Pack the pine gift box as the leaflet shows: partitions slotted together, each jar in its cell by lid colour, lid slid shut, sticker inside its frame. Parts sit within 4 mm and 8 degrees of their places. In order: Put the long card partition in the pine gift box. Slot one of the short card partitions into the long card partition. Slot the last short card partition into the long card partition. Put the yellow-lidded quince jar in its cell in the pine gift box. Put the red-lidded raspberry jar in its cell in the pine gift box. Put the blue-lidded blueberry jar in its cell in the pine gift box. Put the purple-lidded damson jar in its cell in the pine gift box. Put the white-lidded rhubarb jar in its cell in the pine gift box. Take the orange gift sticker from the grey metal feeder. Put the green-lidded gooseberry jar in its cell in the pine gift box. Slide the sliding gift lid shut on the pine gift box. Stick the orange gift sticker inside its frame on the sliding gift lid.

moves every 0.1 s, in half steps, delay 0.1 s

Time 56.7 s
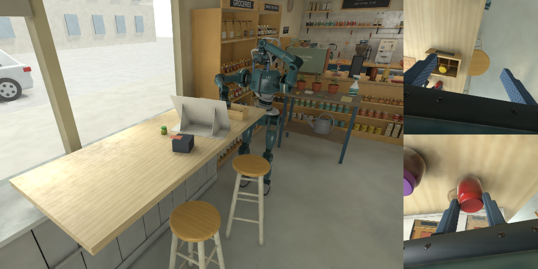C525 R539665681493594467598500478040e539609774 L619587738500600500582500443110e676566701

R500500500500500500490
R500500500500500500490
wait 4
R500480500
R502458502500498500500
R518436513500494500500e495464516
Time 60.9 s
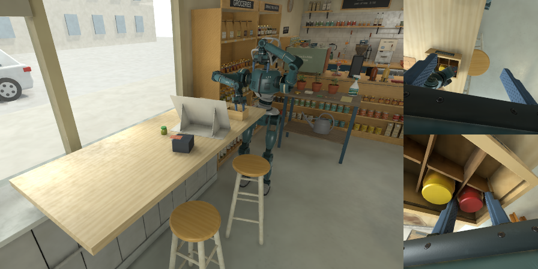C525 R576663701506594466598500519050e533604783 L619587738500600500582500443110e676566701

hold
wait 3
R500480500
R498460500
R492438506500504500500
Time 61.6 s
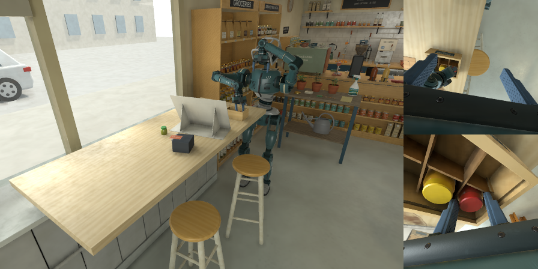C525 R576662701507594466598500519045e533603783 L619587737500600500582500443110e676566701

R479428515502510500517e499460520
R448450538506528500500e488464540
R418480561510544500500e476482559
R403498572512552500500e471492569
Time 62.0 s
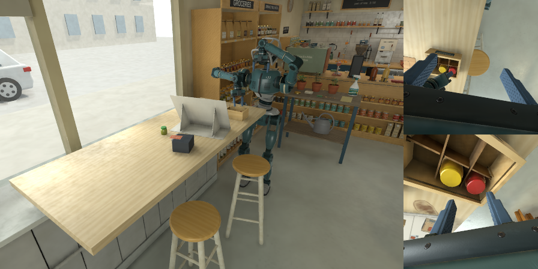C525 R570649705503595468600500508057e532596789 L619587737500600500582500443110e676566701

R401502572512554498500e475496569
R405500570512552496500e479498567
R405500572510552496500e481504567
R405500572510554496500e485504563
